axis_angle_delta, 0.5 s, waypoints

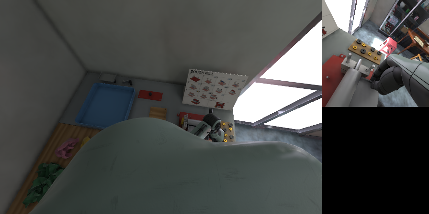R 178 -416 886, 14 16 -98, -65 -73 -21, 0, tips 18 47 148, 28 62 149, 10 66 149, -13 51 67. Base. Camera 88 -23 1751, 43 -15 -89, -34 -94 0

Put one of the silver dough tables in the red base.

position: 0.0 0.1 -0.1; rotation: 0.12 -0.39 -0.91 0.3; thumb: 0.3 1.2 -0.3; index: 0.0 -0.4 -0.1; middle: -0.1 -0.5 -0.2; ring: 0.0 0.0 0.0
base: 0.0 0.0 0.1
